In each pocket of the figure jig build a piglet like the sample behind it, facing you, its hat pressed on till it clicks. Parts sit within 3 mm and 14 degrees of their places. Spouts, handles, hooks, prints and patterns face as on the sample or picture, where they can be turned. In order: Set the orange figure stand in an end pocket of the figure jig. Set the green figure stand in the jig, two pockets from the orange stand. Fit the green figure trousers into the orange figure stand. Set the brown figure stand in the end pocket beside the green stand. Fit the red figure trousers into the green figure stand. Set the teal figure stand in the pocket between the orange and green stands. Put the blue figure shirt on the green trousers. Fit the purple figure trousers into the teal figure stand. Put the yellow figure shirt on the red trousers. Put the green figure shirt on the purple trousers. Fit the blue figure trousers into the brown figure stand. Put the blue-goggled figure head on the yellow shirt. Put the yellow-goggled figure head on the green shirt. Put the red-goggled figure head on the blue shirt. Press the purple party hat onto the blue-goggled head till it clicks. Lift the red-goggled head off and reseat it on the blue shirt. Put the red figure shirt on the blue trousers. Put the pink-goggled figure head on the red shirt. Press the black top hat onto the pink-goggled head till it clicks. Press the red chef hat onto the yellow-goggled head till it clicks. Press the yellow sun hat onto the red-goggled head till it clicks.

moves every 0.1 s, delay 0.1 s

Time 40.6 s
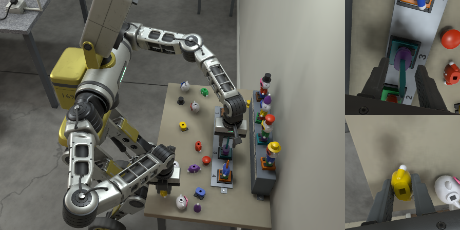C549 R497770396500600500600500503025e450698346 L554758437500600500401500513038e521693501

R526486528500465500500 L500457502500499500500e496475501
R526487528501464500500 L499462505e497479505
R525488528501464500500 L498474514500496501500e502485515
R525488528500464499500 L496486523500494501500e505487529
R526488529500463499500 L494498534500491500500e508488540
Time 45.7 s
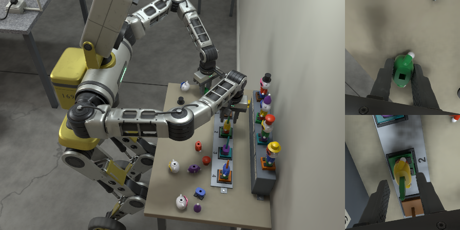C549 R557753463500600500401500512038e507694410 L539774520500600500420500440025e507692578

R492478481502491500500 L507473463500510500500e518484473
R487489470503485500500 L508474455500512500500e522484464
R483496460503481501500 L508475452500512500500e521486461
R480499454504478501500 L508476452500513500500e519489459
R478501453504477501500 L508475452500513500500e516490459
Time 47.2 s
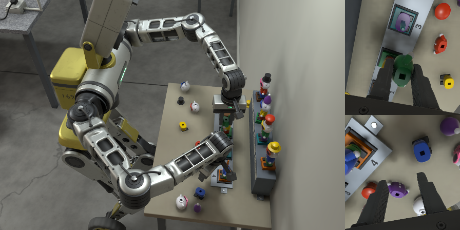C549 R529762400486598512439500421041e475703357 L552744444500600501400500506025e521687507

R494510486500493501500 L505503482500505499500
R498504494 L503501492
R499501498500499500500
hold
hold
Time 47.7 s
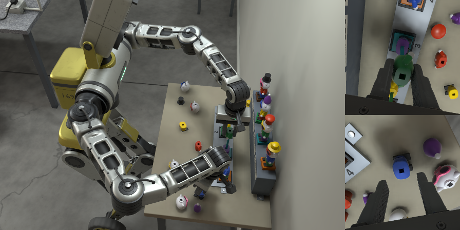C549 R527766395483598511447500415041e473704355 L554745437500600500401500512025e519688501

L500504500
L500507500
L500510501
L500512501
L500517500
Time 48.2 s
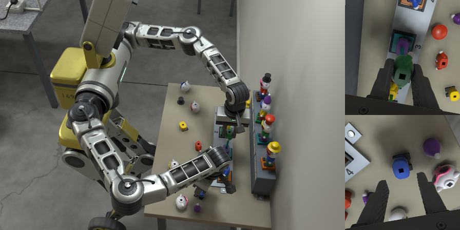C549 R527766395483598511447500415041e473704355 L554748437500600500401500512025e520690501

L500521500
L500522500
R500501500 L500522500
R501507500 L500522500e500508499
R501513500 L500522500
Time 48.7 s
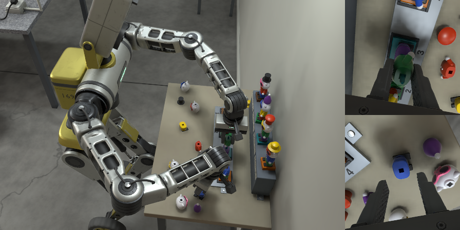C549 R527767395483598511447500415041e473705356 L554761438500600500401500512025e521696501

R500517500 L500516500
R499518500 L500510500
R500515500 L500505500
R500510500
R500505500 L500501500
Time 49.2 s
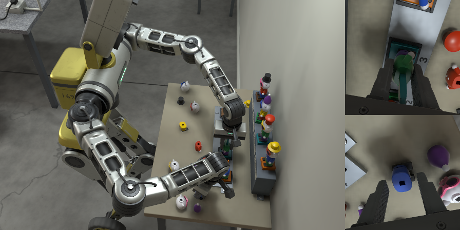C549 R527775395483598511447500415041e473708356 L554766437500600500401500512025e521698500

R500502500500500500479 L500500500500500500513
R500500500
R500499500 L500498500
L500493500
R500498500 L500487501
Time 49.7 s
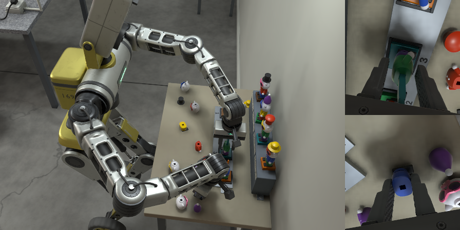C549 R527775395483598511447500415025e473708356 L554765437500600500401500512038e521698500

R500493501500500500494 L498479506500498500500
R501486504500501500500 L494472513500495500500
R505477512500504500500 L490470524500491500500
R508470523500508500500e512486507 L486472534500488501525e506473542
R512471535500512500500 L484475541500485501500e503472548
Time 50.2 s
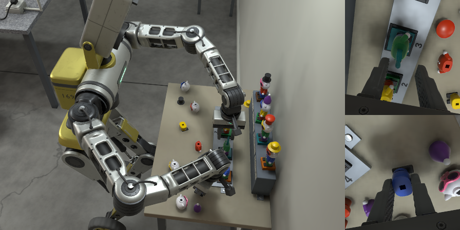C549 R528768398484598511444500417025e476704357 L551753445501600500400501503044e523687514

R515475544500515500500 L483480544500484500500e500476549
R518480549500517500500 L482490546500483500500e498483550
R519481550500517500500 L482500548500483501500e496490549
R518481550500517500500 L481508548500483501500e494496548
R517481549500517500500 L481513547500483501500e491497545
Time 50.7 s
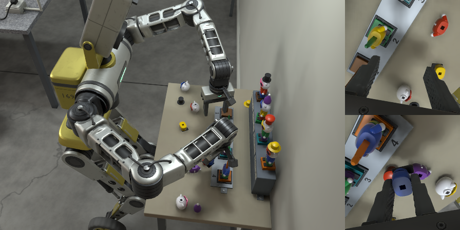C549 R537755423487598515422500437025e490699370 L541746469501600500404500473063e522679540

R517480549501518500500 L482515547501483501500e489500544
R518481550501518500500 L482516546501483501500e487502543
R519481550500517500500 L482516546500483500500
R518482550500517500500 L482515546500483500500
R518486550500518499500 L481516545500483500500
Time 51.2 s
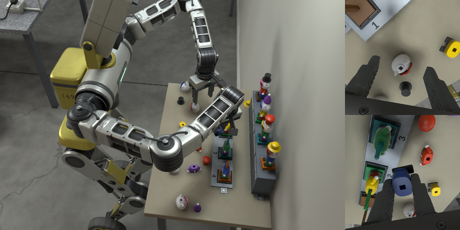C549 R547745450492598518406499465025e502693390 L531755494500600500417500444063e514680564

R518492551500518499500 L481516545501484500500
R519496552500518499500 L482515546501484501500
R519499552500518499500 L483515545500484501500
R518501548500517500500 L483514541500485500500
R516502542500515500500 L485513536501487500500
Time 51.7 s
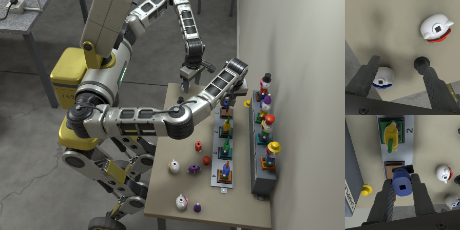C549 R556742478499598520400500498025e508692417 L521763518500600500438500421063e497689586

R511502530500511499500 L490509525501491500500
R507503518500506499500 L494506515500494500500
R504502507501503499500 L497502507
hold
R500500500500500500500
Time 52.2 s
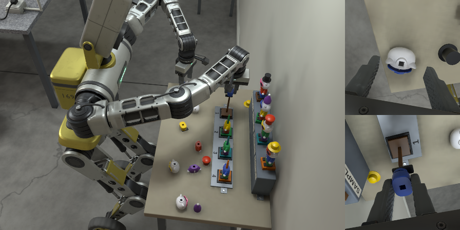C549 R560743490503598520401500513025e507693428 L517766528500600500449500414063e489694593

R500500500
hold
hold
R500503500
R500507500
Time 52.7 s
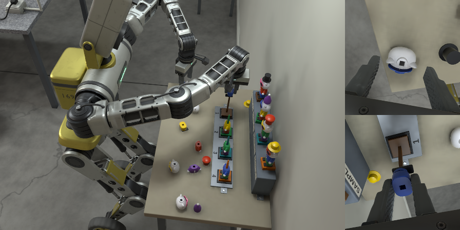C549 R561743490503598520401500512025e507693429 L517766528500600500449500414063e489694593

R500510500
R500513499
R500520500
R500527500
R500531500
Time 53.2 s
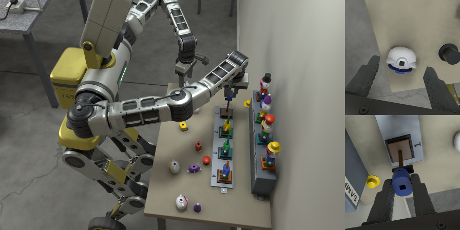C549 R561751490503598520401500513025e508698428 L517766528500600500449500414063e489694593

R500531500
R500531500
R500530500 L500502500
R500522500 L500508500500499500500e502508499
R500512500 L500515501e502511500
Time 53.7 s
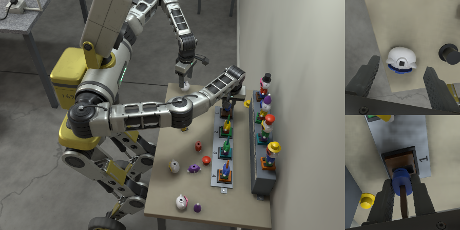C549 R560767489502598520401500512025e508706429 L517767528500600500449500414063e490695593

R500505500 L500520501500498500500e504509498
R500502500 L501520500e506507496
L500516500
R500500500500500500514 L500511500
L500507500
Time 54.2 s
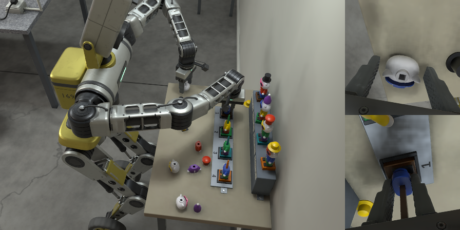C549 R561769489503598520401500512025e508707429 L517776528500600500451500413063e492698592

R500498500 L500503500500500500479
R500492500 L500500500
R500485499 L500499500
R499475497500498500500
R496466492499494500500 L500498500
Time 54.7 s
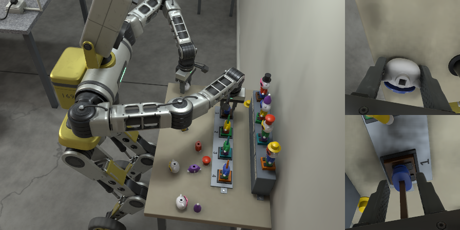C549 R560765489503598520401500512039e508703427 L517777528500600500451500413047e492698592

R490462481498486500500 L501493499500500500494
R484465469498477500525 L503487496500499500500
R479472461497471500500 L508480486500497500500
R474480456496468500500 L514476476500496500500
R471489454496466500500 L521475466500494500500
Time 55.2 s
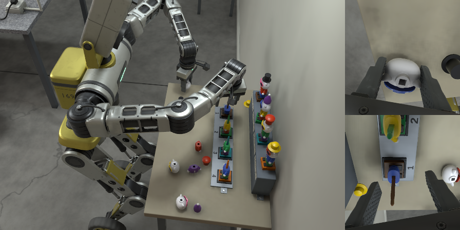C549 R553747475497599515403501475064e507694409 L519771524500600500453500412046e496695588

R469496454497465499500 L525477459500493500500
R468507456497466499500e486498455 L526478456500493500500e535481459
R467515458497468498500 L526479456500493500500
R466520460497469498500 L527478456500492500500
R465521462498470498500 L527479456500492500500
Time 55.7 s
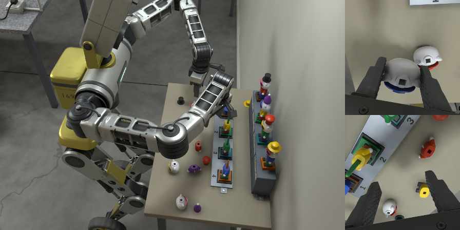C549 R536749451494600506435501424064e499694385 L533759502500600501465500406046e514686567

R465522463498471498500 L527479456500492500500
R464521464498472498500 L526479456499493499500
R463519465498472498500 L526479456499493499500e512490455
R463519466499473498500 L526480457500493499500e509491453
R466517469500476498500 L526485459500493500500e507497454
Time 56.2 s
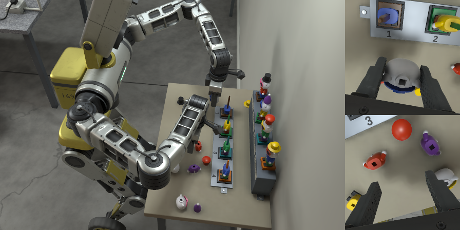C549 R517760432497600501484500401064e485699365 L547747479499600500479500402046e522682542

R470515473500479498500 L524493463500493500500e505502457
R478511482500485499500 L518499473500495499500
R486507489500491500500 L511501483500497499500
R494503495499496500500 L506502493
R498501498
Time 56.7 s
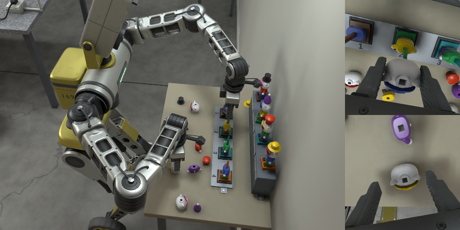C549 R505766421500600500513501401064e474701356 L557745463499600501488501401046e524683527

R500500500500500500500
hold
hold
L500503500
L500506500
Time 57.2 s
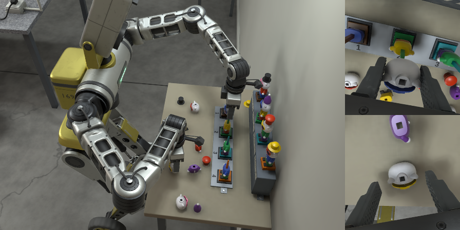C549 R505766421500600500513500401064e474701356 L557745463500600500488500401046e524684527

L500510501
L500512501
L500515500
R500501500 L500518500
R500508500 L499519500
